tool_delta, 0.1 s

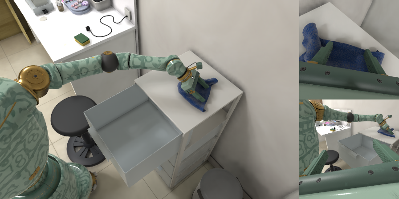R -231 681 140, 7 8 99, 97 -22 -5, 110. L 258 832 662, 74 62 -26, -34 1 -94, 76. Camera 1738, 0 80 60, 100 0 0

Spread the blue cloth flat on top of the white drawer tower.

R500500500 L493499504500500500500
